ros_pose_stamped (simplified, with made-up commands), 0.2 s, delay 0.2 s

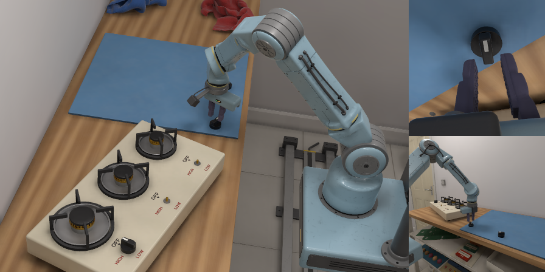R 470 -214 56, 1 0 -100, -89 46 -1, 24. Base. Camera 428 1342 1252, 3 -77 -64, -99 -12 9
pose: {position: {x: 0.4701, y: -0.2144, z: 0.0556}, orientation: {x: -0.518, y: 0.855, z: -0.002, w: 0.005}}
gripper: {position: 0.0236}
base: {forward: 0.0000, left: 0.0000, turn_left: 0.000}

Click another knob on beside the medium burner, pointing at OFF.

pose: {position: {x: 0.4673, y: -0.2178, z: 0.0326}, orientation: {x: -0.519, y: 0.855, z: -0.002, w: 0.005}}
gripper: {position: 0.0157}
